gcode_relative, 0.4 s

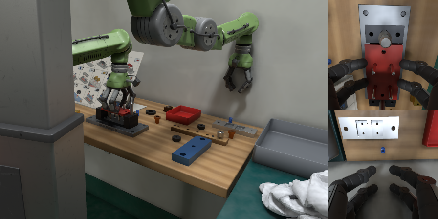R 569 -501 157, 10 -3 -99, 34 94 1, 21, tips 18 -19 147, 18 18 146, -18 19 147, -18 -18 146. L 361 -55 67, 0 1 -100, -94 34 0, 49, tips 18 32 134, 18 -32 134, -18 -32 134, -18 32 134. Base. Camera -512 -383 388, 93 16 -32, 19 -98 7

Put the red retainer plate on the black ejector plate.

T1 G91 G1 X0.0 Y0.0 Z0.0 A0.0 B0.0 C0.0 S21.5
T2 G91 G1 X-0.4 Y0.5 Z-14.9 A0.0 B0.0 C0.0 S33.8
